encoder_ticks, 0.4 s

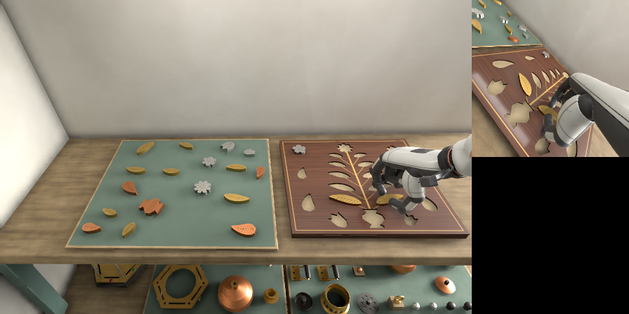R joints 18 8 129 50 39 -108, 539 -28 23, -1 4 -100, 85 52 1, 8, tips 25 45 155, 26 84 157, 9 64 89, -15 61 80, -31 59 73. Torso joints 377. Base. Camera -35 213 605, 74 19 -65, 22 -97 -4
2255,2138,3511,2618,2493,823,8,25,45,155,26,84,157,9,64,89,-15,61,80,-31,59,73,377,0,0,2048

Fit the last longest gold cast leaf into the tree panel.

2255,2137,3510,2616,2494,825,12,26,42,155,26,87,157,9,64,89,-15,61,79,-30,59,73,377,0,0,2048
